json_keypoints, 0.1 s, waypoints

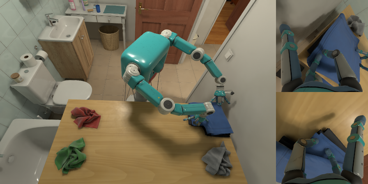R 592 -165 888, 1 0 -100, -51 86 0, 29, tips 0 -21 123, 93 0 111, 0 21 123, -95 0 110. L 715 91 899, 45 -59 -67, 42 -52 75, 4, tips 0 8 123, 92 0 112, 0 -9 124, -96 0 108. Base. Camera 393 -787 1881, -28 50 -82, 84 54 4
{"right": {"points": [590.9, -164.9, 1007.7, 603.9, -186.1, 887.8, 579.1, -144.1, 887.6], "thumb": [0.0, -21.2, 123.1], "index": [93.4, 0.0, 111.1], "middle": [0.0, 21.0, 122.9], "ring": [-94.8, 0.0, 109.8]}, "left": {"points": [661.3, 162.6, 978.8, 720.4, 85.1, 907.7, 710.4, 97.5, 889.9], "thumb": [0.0, 8.4, 122.9], "index": [92.1, 0.0, 112.1], "middle": [0.0, -8.8, 124.0], "ring": [-96.2, 0.0, 108.5]}, "base": [0.0, 0.0, 0.000]}

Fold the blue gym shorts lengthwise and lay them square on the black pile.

{"right": {"points": [583.8, -166.3, 1003.1, 598.3, -189.6, 883.5, 571.9, -144.9, 882.8], "thumb": [0.0, -21.5, 122.9], "index": [97.4, 0.0, 108.3], "middle": [0.0, 22.1, 123.8], "ring": [-97.1, 0.0, 108.3]}, "left": {"points": [661.9, 161.6, 976.6, 721.7, 83.0, 906.9, 709.3, 98.3, 885.2], "thumb": [0.0, 8.8, 123.1], "index": [95.9, 0.0, 108.3], "middle": [0.0, -15.5, 125.3], "ring": [-96.5, 0.0, 108.2]}}
